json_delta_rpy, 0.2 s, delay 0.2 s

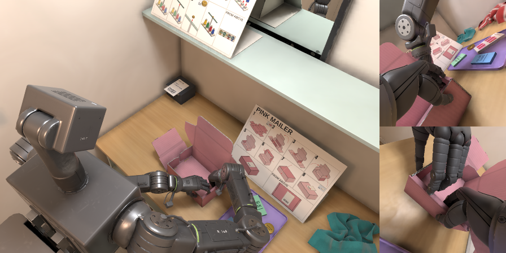R 493 -148 891, 2 -22 -97, 19 96 -22, 5, tips 13 29 103, 17 46 103, 4 47 102, -11 46 102, -23 48 91. L 418 -113 925, 29 -28 -91, -67 63 -40, 41, tips 13 -14 104, 17 -72 106, 3 -64 106, -10 -64 102, -23 -66 92. Base. Camera -90 -421 2052, 52 37 -77, 58 -81 0

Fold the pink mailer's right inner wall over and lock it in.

{"right": {"grip": 0.00}, "left": {"grip": 0.33, "thumb": {"thumb_x": -1.0, "thumb_y": -0.3, "thumb_z": 0.1}, "index": {"index_x": 0.2, "index_y": 2.7, "index_z": -1.7}}}
